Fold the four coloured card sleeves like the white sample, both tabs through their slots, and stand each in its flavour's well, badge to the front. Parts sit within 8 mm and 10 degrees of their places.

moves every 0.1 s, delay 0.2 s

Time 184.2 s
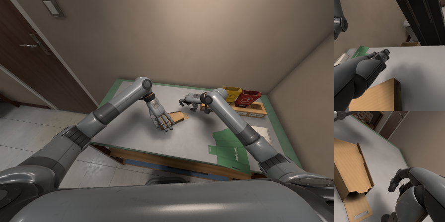C555 R535646355486598510418483554028t517516608i527577609m506543575r487540567e597607258 L489641330503600501435501576028t558397574i533357596m506348602r478356597e417596281

L516495507501517503500e521474524
L511497505501511501500e512479516
L505499502501506500500e506489508
hold
hold
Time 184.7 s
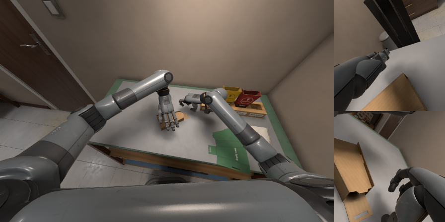C555 R535646355486599510418483554028t517516608i527577609m506543575r487540567e597607258 L499638334499600503465497594029t558397574i533357596m506347601r478356597e432584295

hold
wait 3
R500499499
hold
hold
hold
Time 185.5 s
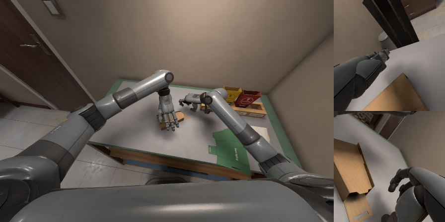C555 R535646355486599510418483554028t517516608i527577609m506543575r487540567e597607258 L499638334499600504465496594029t558397574i533357596m506347601r478356597e433584296

Lt504502501i500501501
Lt523522512i499504504m500503503r500501501
Lt527559530i499507506m500507504r500503502
Lt499594540i499510508m500516506r501508505
Lt450609526i499509506m500516503r501508504
Lt438582504m500509500r501509504
Lt453546489m500505499
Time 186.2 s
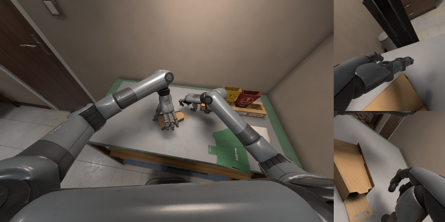C555 R535646355486599510418483554028t517516608i527577609m506543575r487540567e597607258 L499638334499600504465496594092t577472612i532366604m506361608r479362601e433584296

Lt480519490
Lt491507495
L501501500t496497503i500503503m500504503r500504503
L501508499t498490508i499509508m500509508r501510508
L500515499500501500500t500489508i499512510m500512510r501512510
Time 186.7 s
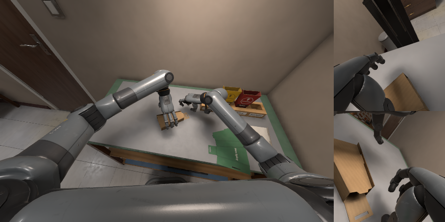C555 R535646355486599510418483554028t517516608i527577609m506543575r487540567e597607258 L499638334499600504465496594096t519536607i532370606m506369607r479369604e433584296

L500519499t500489506i499513509m500512509r501512509
L500520499500501500500t500491505i499512508m500512508r501511507
L500518498i499505503m500505503r501506504
L500513498i500504503m500504503r500504502
L500506499t500498500i500502501m500502501
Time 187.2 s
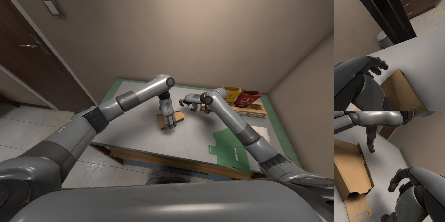C555 R535646355486599510418483554028t517516608i527577609m506543575r487540567e597607258 L499646333499600503467496594096t517522617i530386619m506384620r481385617e435586295

L500502500t499504498i500505502m500503501
Lt500505497i500501500m500501500
Lt500499500
Lt500494503i500502501m500503502r500502502
Lt500495502i500504502m500504502r500504502
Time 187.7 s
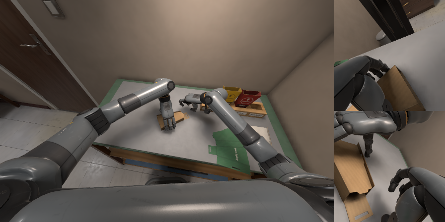C555 R535646355486599510418483554028t517516608i527577609m506543575r487540567e597607258 L499650333499600504467496594096t517521618i529391622m506389622r482389618e435587294

Lt500495503m500505502r500505502
Lt500496502i500503502m500505501r501505501
Lt500496502
Lt500495502i500502501m500505500r501506500
Li500503501m500505500
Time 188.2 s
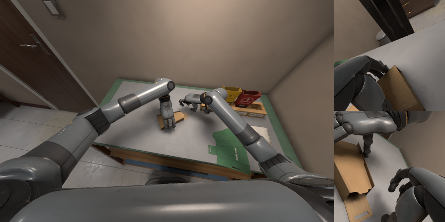C555 R535646355486599510418483554028t517516608i527577609m506543575r487540567e597607258 L499650333499600504467496594096t517514622i529394623m506395625r482395621e435587294

Lt500497501m500505500r500505500
Li500505501m500505500r501506500
Lt500498500i500501500m500505500
Lt499500500m500505500r501505500
Lm500505500r501506500
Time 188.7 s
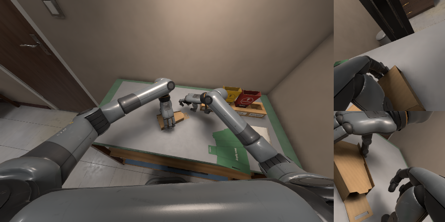C555 R535646355486599510418483554028t517516608i527577609m506543575r487540567e597607258 L499650333499600504467496594092t517510623i529399625m506403625r483404621e435587294

Lt500501500m500505500
Lt500492502i500503501m500499500r500501500
Lt501487503i500505501m500499500
Lt500484503i500507502m500502500
R500502500 L500499500500500499500t500489502m500505500r500502500
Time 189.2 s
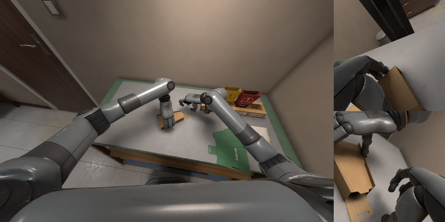C555 R535646355486599510418483554028t517516608i527577609m506543575r487540567e597607258 L499650333499600504467496594091t517510623i529399625m506406625r483409621e435587294

R499508499 L499498499501500496500
R498514498 L497497499503500492500
R498514498500501500500 L496496498504501490500
R498511498 L496496499503500491500
R500506498500501500500 L497498499502500495500
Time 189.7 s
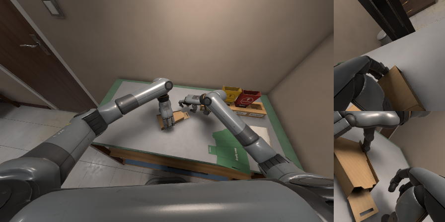C555 R534650355486599509418483554028t517516608i527577609m506543575r487540567e596607257 L499649333505600506467496594085t517504624i528400625m506406625r483408621e432588293

hold
hold
R500500500
R498500499
R491499496e494504498
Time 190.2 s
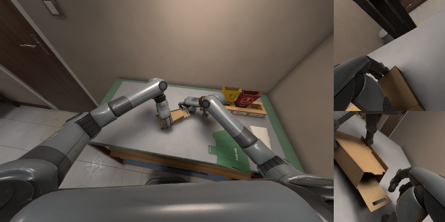C555 R534652354486599510419483556028t517516608i527577609m506543575r487540567e595608256 L498648333513599509466496594085t517504624i528400625m506406625r483409621e427590290

R485497494
R486494494
R490492496
R493490497
R493489498
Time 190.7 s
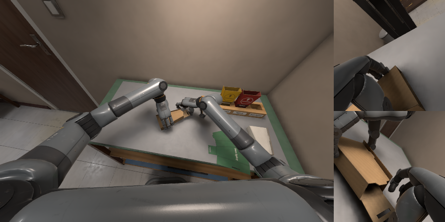C555 R530651352486598510419483556028t517516608i527577609m506543575r487540567e593610256 L498648333513599509467496594085t517504624i528400625m506406625r483409621e427590291

R491489497
R489490496
R489493496
R491497497
R493499498 Lt500493501
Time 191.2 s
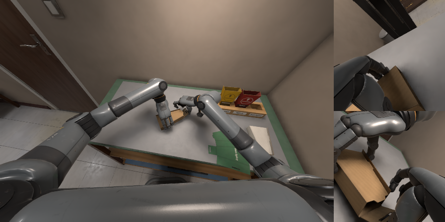C555 R525646351486598510419483556028t517516608i527577609m506543575r487540567e593610256 L498648333513599509467496594085t517504624i528400625m506406625r483409621e427590290

R494500498
R495500498
R496500498
hold
R501500500t501500500
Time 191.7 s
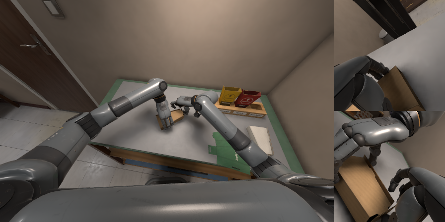C555 R521645350486599510419483555028t517516608i527577609m506543575r487540567e591611256 L498648333513599509467496594084t517504624i528400625m506406625r483409621e427590290

R509497504
R518491507
R522481508
R520474507
R515471506
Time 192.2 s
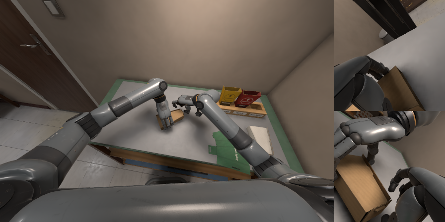C555 R525644351486599510419483556028t518515608i527577609m506543575r487540567e593610257 L498648333513599509467496594084t517504624i528401625m506406625r483409621e427590290

R508474504
R503484502
hold
hold
hold
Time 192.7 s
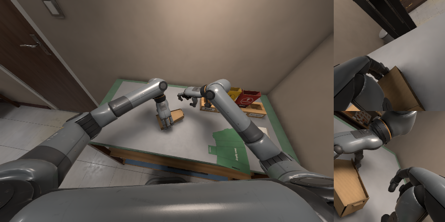C555 R531631354486598510419483556028t518515608i527577609m506543575r487540567e598605260 L498648333513599509467496594084t517504624i528401625m506406625r483409621e427590290

Rt500500502i500502503m500500501
Rt499495508i500508510m500502513r500499505
Rt499486514i501519515m500515534r500503528
Rt500476512i502524510m500545545r498531550
Rt500479506i502517503m500553533r496559546
Rm500542513r495556523 Lt499493501i500505501r500501501
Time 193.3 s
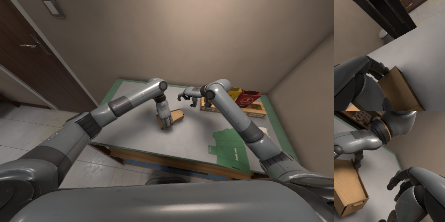C555 R531631354486599510419483556050t516506620i528593623m506551602r487540587e598605260 L498648333513599509467496594084t517504624i528401625m506406625r483409621e427590290

Rt500495498i500503499m500524501r497535503
Rm500512499r499516498
Ri500501500 Li500504501r500503500
R501499499t500508502i499494502m500498500r500500499 L500498499
R503496498t500513502i499487502m500491500r501492499 L500489498497498500500
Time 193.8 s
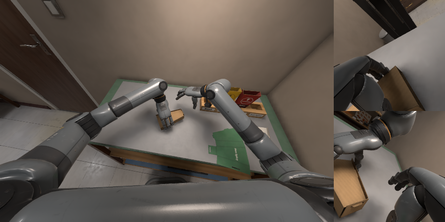C555 R531631354486599510419483556096t517488622i529606623m506606625r482605622e597605260 L498648333513599509467496594084t516504624i528401626m506406625r483409622e427590290

R506493496i499485501m500488500r501489500 L500479496494495500500
R508490494t500507500m500488500r501488500 L499478494488489501500t501493502r500501500
R509488493t500504500i500498499m500495500r500495500 L499484491482484502500
R507485493t500502500m500499500r500496500 L500488490478480502500
R506483494i500499500m500498500 L501489490476478502500
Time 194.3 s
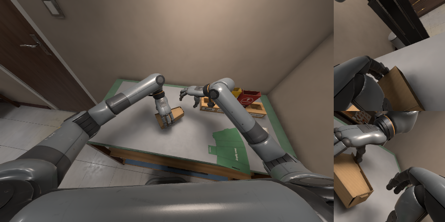C555 R534628352486598510419483556074t517501623i528590625m506593624r483593621e599605258 L497640330511599497456508589085t516505624i528401626m506406625r484410621e426589291

R503480494i500499500 L501488493475478503500
R500477494499499499500 L502487495475478503500e497502498
R496474496 L503486497475478503500
R491473497 L503486500475478503500
R488474498499499499500 L503486503476478502500
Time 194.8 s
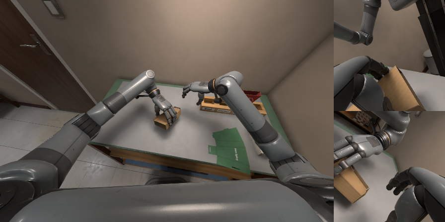C555 R536617348486599509418484555071t517503623i528590625m506591625r483591621e603602258 L498633325515590458424538553086t517506624i528401626m506406625r483409621e426590290

R486474499 L503487505476478502500
R483476498 L503487508475478503500
R480480497500500499500e491498516 L503488510475478503500
R477484495 L503489512476477503500
R475488494499499500500 L502490514476477503500
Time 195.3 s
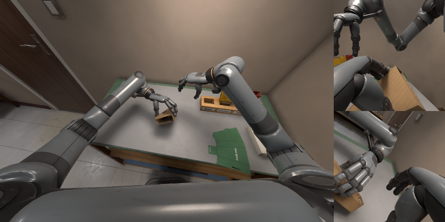C555 R528603347488599508417485555071t517503623i528590625m506591625r483591621e602598266 L501625327534565432411545498086t517506624i528401626m506406625r483409621e423593286

R476492494 L500491517475478502500e486503489
R477496494 L499493518475478502500
R479499494 L499495520476478503500
R481501494 L497496519477479503500
R483501494 L496498517480482502500
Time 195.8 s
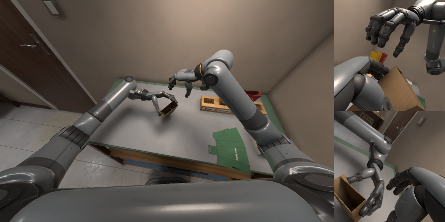C555 R516599344488599507417486554071t517503623i528590625m506591625r483591621e596598273 L502619336562534429421527444086t517506624i528401626m506406625r483409621e416596280

R485501495 L496499515484485502500
R487501496 L497500512487488501500
R490501497 L498500508491491501500
R492501497 L499500504
R493500498 L500500501499499500500
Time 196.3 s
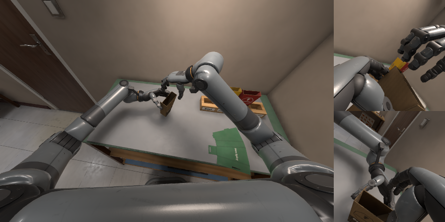C555 R507599342488599507417486554071t517503623i528590625m506591625r483591621e592599276 L501617345580515442442501419086t517506624i528401626m506406625r483409621e409597275

hold
hold
hold
R499510500t500503500i500497500m500498500r500498500
R497519500t500506500i499494500m500495500r500495500
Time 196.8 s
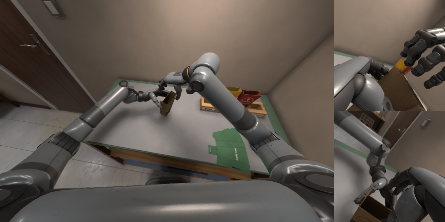C555 R505599341488599507417486554071t517503623i528590625m506591625r483591621e591599277 L501617345581514443442500418086t517506624i528401626m506406625r483409621e409597275

R497524501500501501500m500495500
R497525501t500505500i499494500m500495500r500495500
R497522501t500505500i499495500m500495500r500495500
R498517500t500505500i499495500m500495500r500495500
R499509500t500504500i500495500m500495500r500495500
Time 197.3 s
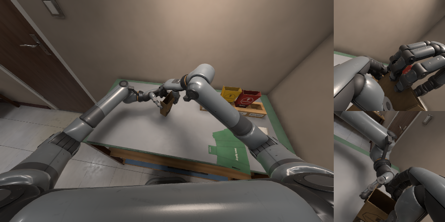C555 R504610342487599507417486555058t517509623i527582625m506585625r484585621e591602273 L501617345581514443442500418086t517506624i528401626m506406625r483409621e409597275

Rt500504500i500495500m500495500r500495500
Rt500504500i500495500m500495500r500495500
R500500500t500504500i500495500m500495500r500495500
Rt500504500i500495500m500495500r500495500
Rt500504500i500496500m500495500r500495500
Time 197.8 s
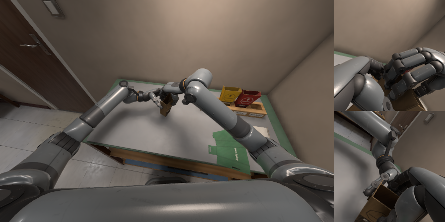C555 R503614342487599507417485555043t517516623i526575625m506577625r485577621e591603271 L501617345581514443442500418086t517506624i528401626m506406625r483409621e409597275

Rt500504500i500496500m500495500r500495500
Rt500504500i500496500m500495500r500495500
Rt500504500i500496500m500495500r500495500
Rt500499500i500501500m500498500r501494500 Lt501492502i500504501
Rt500504499i500499499m500500499r500499500 Lt500496501i500502500m500501500r500501500
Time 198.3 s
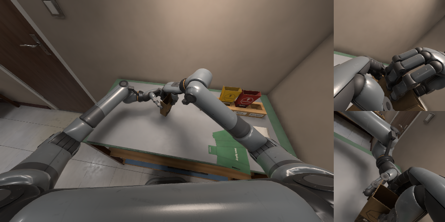C555 R503614342487599507417485555032t517520624i525568625m506569625r485569621e591603271 L501617345581514443442500418086t517506624i528401626m506406625r483409621e409597275

Rt500509498i500496499m500499499r500498499 Lt500499500i500500501m500499500r500499500
Rt501512498i500495499m500498499r500497499 Lt499500500i500499500
Rm500497499 Lt500501500m500499500r500498500
Ri500494499m500496499r500497499 Lt500502500i500498500m500498500r500498500
Rm500497499 L500500500t500502499i500498499m500497500r500496500
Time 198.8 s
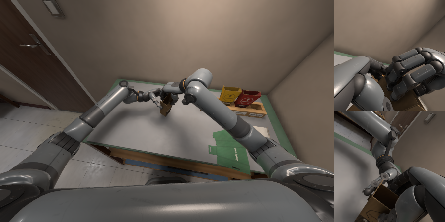C555 R503614342487599507417485554030t517521623i525568624m506568624r486568621e591603271 L501617345581514443442500418090t517508623i529399625m506405625r483408621e409597275

Rt500510498 Lt500509497i501488495m500486499r499486500
L500500500t500515492i502483491m500483496r498479495
Lt500519490i503476484m500480491r498479491
Lt500516489i502482487m500485490r498482489
Lt500513490i501488489m500483487r498485489
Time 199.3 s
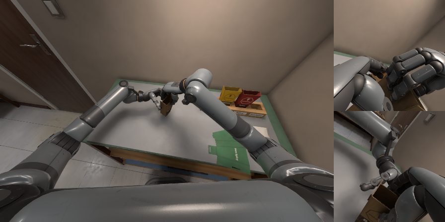C555 R503614342487599507417485555030t517521623i525567624m506568624r486567621e591603271 L501617345581514443442500418096t516522618i530387620m506389622r482390619e409597275

Li501494494
Lr499493494
hold
Lr500498498
L499499500
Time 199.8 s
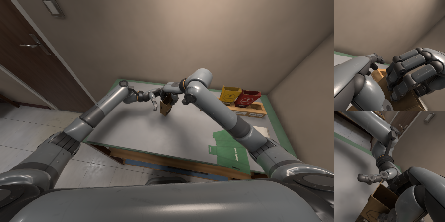C555 R503614342487599507417485555030t517521623i525567624m506568624r486567621e591603271 L501617345581514443442500418096t516537606i532370607m506369608r480370605e409597275

L494499504
L487498509
R504497498 L478496513501500501500
R511492496 L469495517502500502500e495488508
R521486493500502501500 L465500509509503506500e490486504
